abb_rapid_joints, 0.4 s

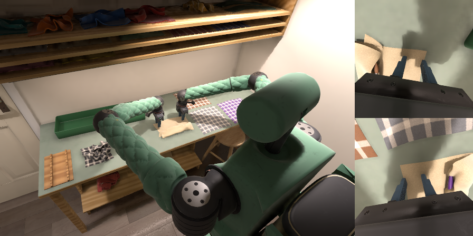R joints 84 39 -109 87 86 -66 -35, 845 -231 18, 0 0 -100, -100 9 0, 38. L joints 85 15 -112 75 91 -67 -34, 867 -34 18, 0 1 -100, 100 -10 0, 38. Torso joints 702. Base. Camera -77 426 1045, 61 -41 -68, -52 -85 4
T_ROB_R: MoveAbsJ [84.3,38.9,-109.5,87.2,86.0,-66.3,-35.0], vmax, fine, tool0;
T_ROB_R: g_MoveTo 38.3;
T_ROB_L: MoveAbsJ [85.2,14.9,-111.7,75.1,90.5,-66.6,-34.4], vmax, fine, tool0;
T_ROB_L: g_MoveTo 37.6;
Set_torso [701.9];
Set_base [0.0,0.0,0.0];

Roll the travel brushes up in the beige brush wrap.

T_ROB_R: MoveAbsJ [83.8,38.7,-109.6,86.6,85.8,-65.8,-35.1], vmax, fine, tool0;
T_ROB_L: MoveAbsJ [84.9,14.5,-112.4,74.5,90.7,-65.8,-34.6], vmax, fine, tool0;
